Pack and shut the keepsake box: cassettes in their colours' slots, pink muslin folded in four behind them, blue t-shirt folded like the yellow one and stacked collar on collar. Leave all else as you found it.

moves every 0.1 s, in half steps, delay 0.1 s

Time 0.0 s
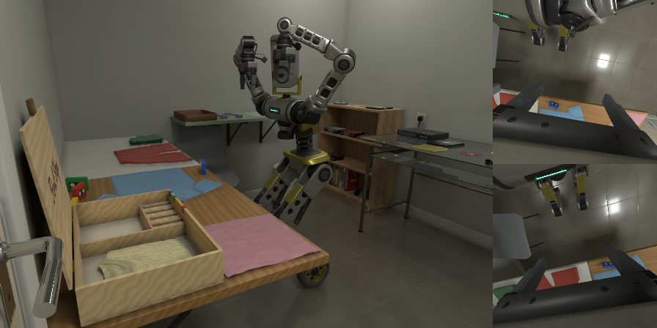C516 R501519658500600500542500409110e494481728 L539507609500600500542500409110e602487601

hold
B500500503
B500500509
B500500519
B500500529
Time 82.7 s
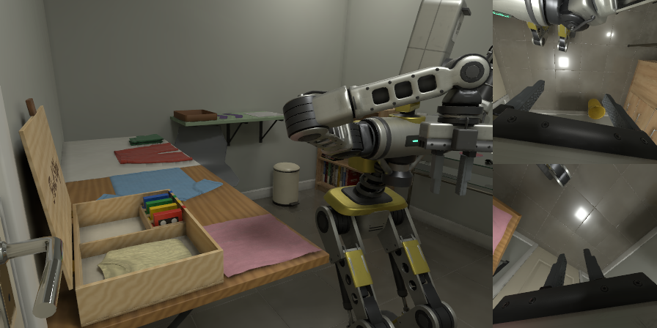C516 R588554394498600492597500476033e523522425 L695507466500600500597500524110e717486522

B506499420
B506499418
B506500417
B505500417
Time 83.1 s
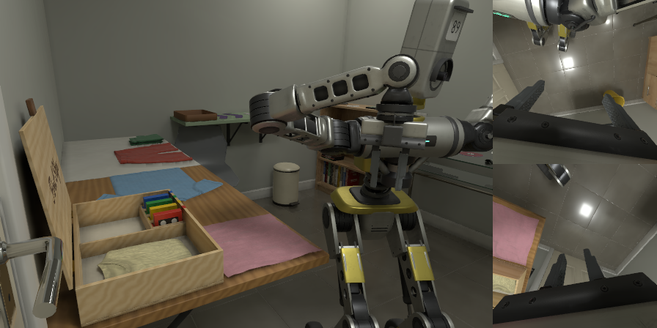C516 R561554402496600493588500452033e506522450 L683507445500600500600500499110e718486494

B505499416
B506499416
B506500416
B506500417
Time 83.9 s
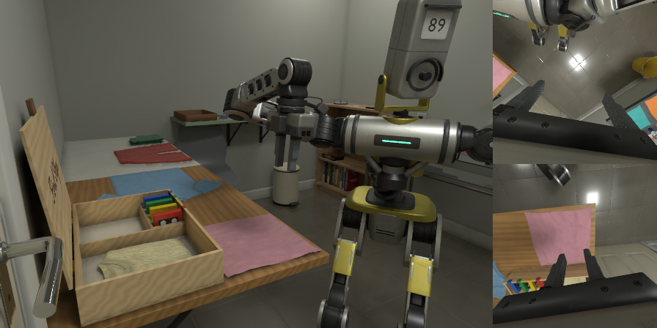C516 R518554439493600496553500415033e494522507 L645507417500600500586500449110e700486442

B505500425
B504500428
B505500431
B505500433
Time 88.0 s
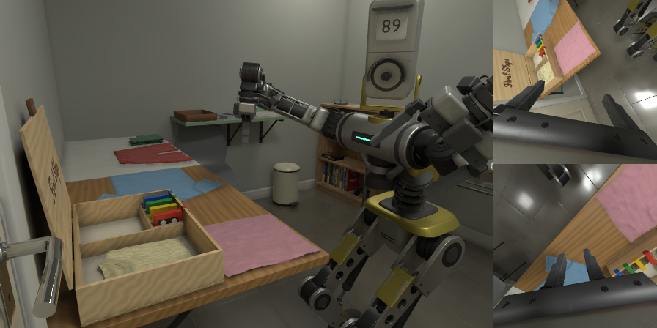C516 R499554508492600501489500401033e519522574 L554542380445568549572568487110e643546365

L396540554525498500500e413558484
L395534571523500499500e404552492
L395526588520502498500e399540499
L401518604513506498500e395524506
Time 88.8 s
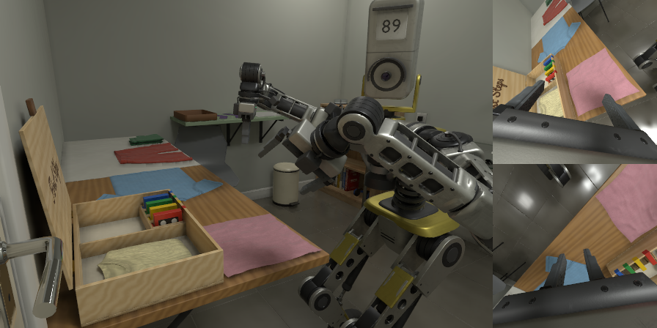C516 R498554508492600501489500401033e519522574 L513553424456563564574565486110e597558368

L455536580466528501500e415466533
L465544548456530500500e433458531
L475548517450530498500e450452526
L482546492448530498500e459452522
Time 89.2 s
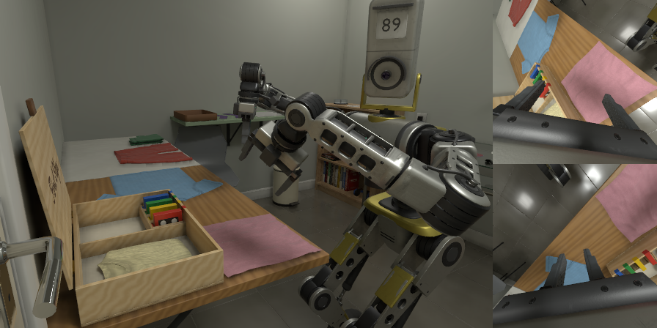C516 R499554508492600501489500401033e519522574 L506563433470583547567553449110e581548375

Re500500500 L486538472451530496500e467454523
L491530463453528495500e477452520
L495522456456524492500e481458519
L497512457461522491500e483460520
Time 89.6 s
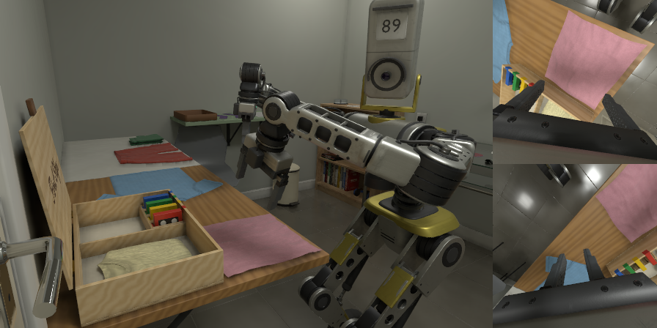C516 R498554508492600501489500401033e519523574 L504568425480595524557531424110e575538380

L499508458465518493500e486466517
L499502460469516492500e491472514
L500498466475512492500e491474514
L500498473481508494500e494478511
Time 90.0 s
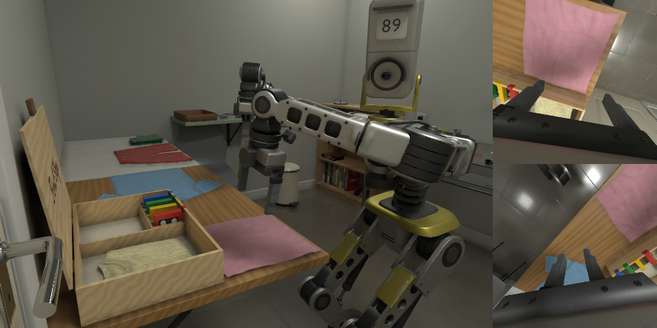C516 R498554508492600501489500401033e519522574 L504569417488599502548508413110e572532383

L501496479487506496500
L501496485490504497500
hold
hold
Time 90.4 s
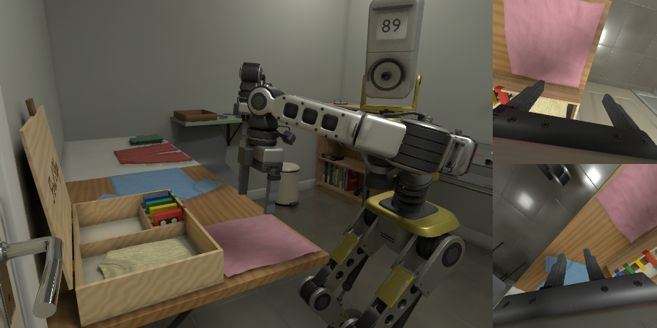C516 R498554508492600501489500401033e519522574 L504568414491599495545500411110e572530384

R497502489500498500500 L498504499500500500495
R495506475500494500500 L494508498500500500485
R492510461500490500500 L491512495
R488514452500486500500 L489514494500500500486
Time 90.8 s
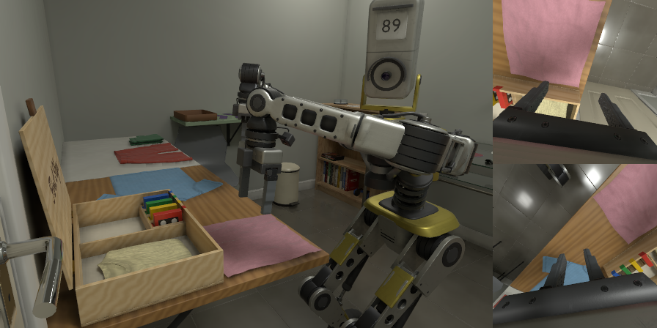C516 R497556502492600501495500400033e517522570 L502570413491599495545500411083e571530384

R486520441500482500500 L487518496
R482524433499480502500 L485520495500500500485
R479526430499480502500 L485522495
R478528432500480500500 L485522495500500500486
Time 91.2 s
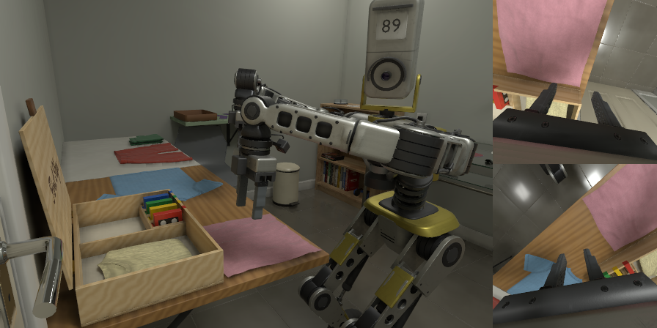C516 R493560489491600500508500400033e512523558 L500574412491599495545500411066e569532386

R476530438498480499500 L485522493
R474532439497480501500 L487522496500500500495
R473534443499480502500 L489522496
R471536446499482502500e493510449 L489524496500502500496
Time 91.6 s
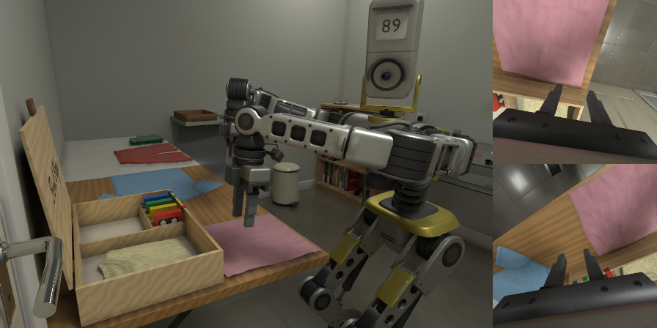C516 R487568474492600498525500403033e509526545 L496580411491599495545500411043e568535387

R469538448499486502500 L489524494
R468540450499488502500 L489524494500500500496
R468542451499488502500 L489526496
R467546453497488501500 L490526497500500500497
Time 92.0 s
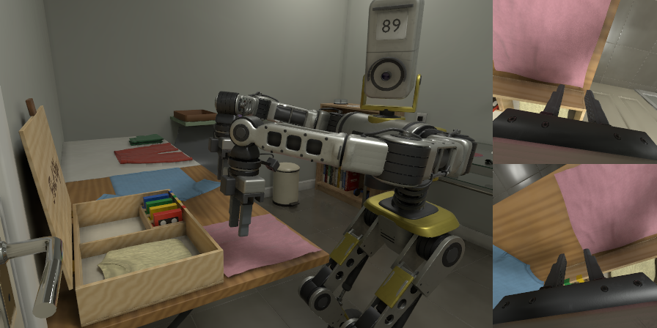C516 R480577463491600497535500406033e508530534 L494585410491600495544500410036e566537388

R464550455497488501500 L490524497
R464550457499490502500 L490524497500500500497
R468546462499490502500 L492522498
R474540470499492502500 L494518498
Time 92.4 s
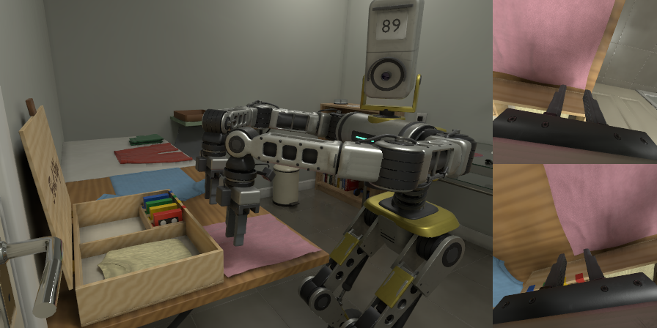C516 R472588454491599496542500409033e509536522 L492590409491600495544500410033e565540389

R479530480499494502500 L496514499
R485520487 L498510499
R492510493500498500500 L498506499
hold
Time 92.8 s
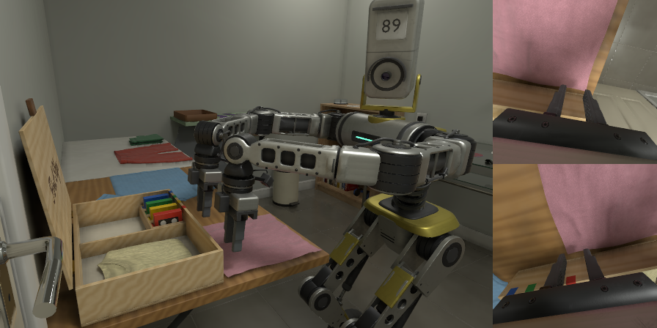C516 R470592451491599495544500410033e510539517 L491592409491600495544500410033e565541389

hold
hold
R497512497 L499512497
R494526494 L497526497
R492536493 L496534494
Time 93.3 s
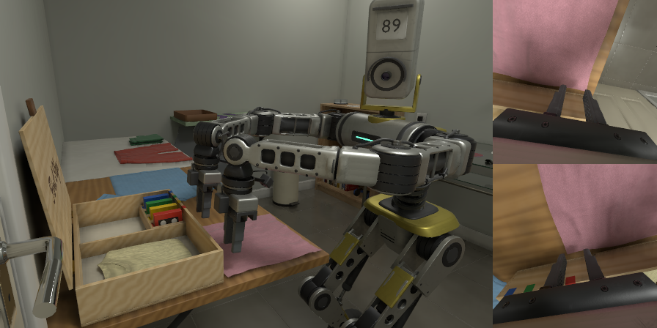C516 R469594451491599495544500410033e511541515 L491594409491600495544500410033e565542389

R492536493499500502500 L494534494499498502500
R496534492 L494534494
R496530494 L496528494
R497518497 L499516497
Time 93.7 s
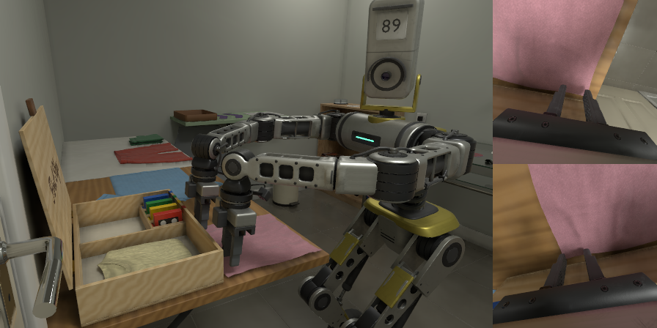C516 R468602449490599495545500410033e511545513 L490602407490599495545500411033e564546389

L500506500
hold
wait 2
R498502499 L500502500
R498504499 L500504500
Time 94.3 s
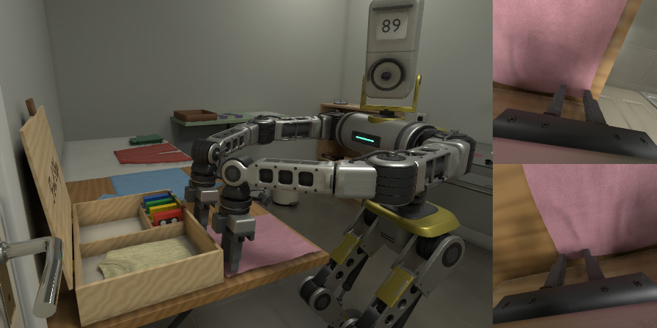C516 R467603449490599495544500410033e512545513 L490603407490599495545500411033e564546389

R500504500 L498506499
L498506499
R500504500 L500506500
L500508500
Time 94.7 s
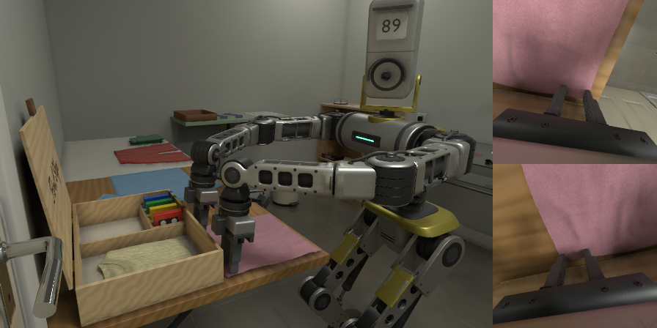C516 R467604449490599495544500410033e512545512 L490604407491599495545500411033e564547390

R500502500 L500508500
L500506500
R500502500 L500504500500500500497
R500502500 L500504500500500500509
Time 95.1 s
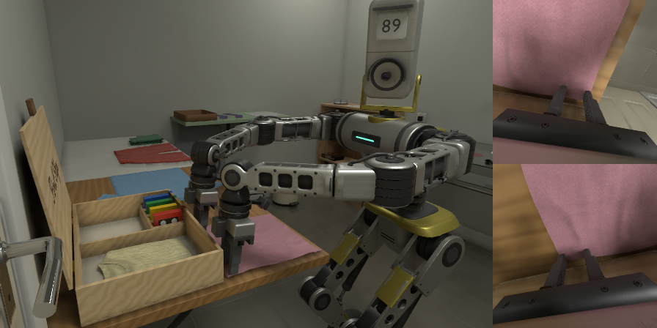C516 R467604449490599495544500410033e512546512 L490605407490599495545500411032e564547390

hold
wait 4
R500502500 L500506500
R500504500
hold
